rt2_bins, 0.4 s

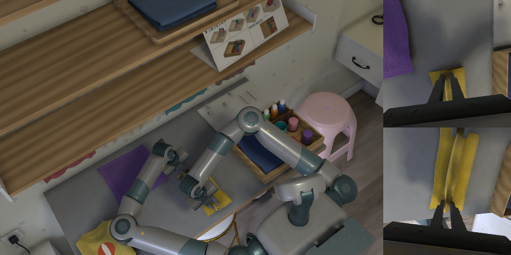R 388 128 31, -1 -37 -93, 0 -93 37, 18. L 591 123 29, 0 -37 -93, 0 -93 37, 18. Base. Camera -320 573 1588, 55 -30 -78, -57 -82 -8

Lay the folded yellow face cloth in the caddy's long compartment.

0 127 129 131 142 128 128 200 128 129 131 143 127 128 195 128 128 128
